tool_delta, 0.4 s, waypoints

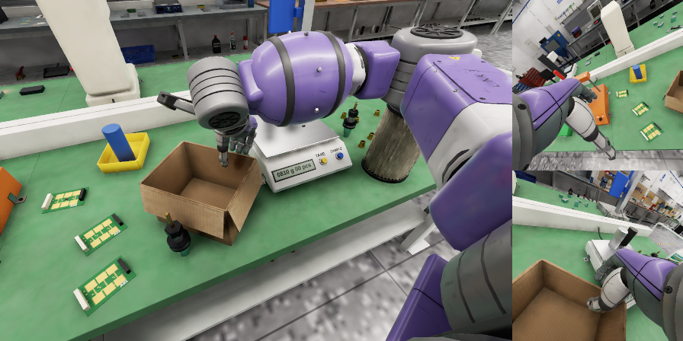R -58 318 387, -16 99 6, 34 0 94, 38, tips 15 20 125, 21 73 126, 4 72 126, -13 73 122. L -325 55 83, 0 100 0, 69 0 -72, 96, tips 15 12 123, 21 -106 124, 4 -106 125, -13 -107 122. Camera 1157, 0 69 72, 100 0 0

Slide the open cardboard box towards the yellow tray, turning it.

R499500508500500500496t501503499i500499499m500499499r500499500 L500500500
